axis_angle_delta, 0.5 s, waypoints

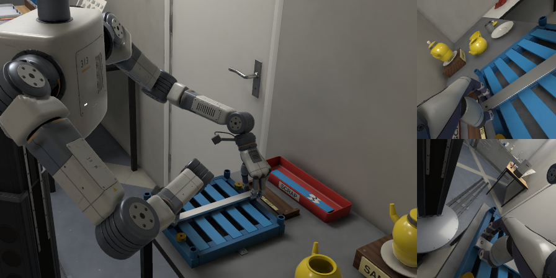R 314 58 816, 0 0 -100, -66 75 0, 21, tips 15 28 124, 24 63 126, 7 64 125, -10 43 56, -22 42 51. L 527 244 816, -1 -1 -100, -66 75 0, 21, tips 16 -29 124, 24 -65 125, 6 -65 125, -10 -42 56, -22 -42 51. Base. Camera 569 -1024 1663, -13 88 -47, 98 17 5

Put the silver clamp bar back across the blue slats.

right position: 0.0 0.0 -0.5; rotation: -0.11 -0.08 0.99 0.9; gripper: 0.6; thumb: 0.2 2.1 -0.7; index: -0.1 -1.1 -0.4; middle: -0.1 -1.0 -0.4; ring: 0.0 0.0 0.0; little: 0.0 0.0 0.0
left position: 0.0 0.0 -0.5; rotation: -0.06 -0.22 0.97 0.3; gripper: 0.7; thumb: 0.2 -1.9 -0.6; index: -0.1 1.0 -0.3; middle: 0.0 1.0 -0.3; ring: 0.0 0.0 0.0; little: 0.1 0.1 0.1
base: 0.0 0.0 0.0
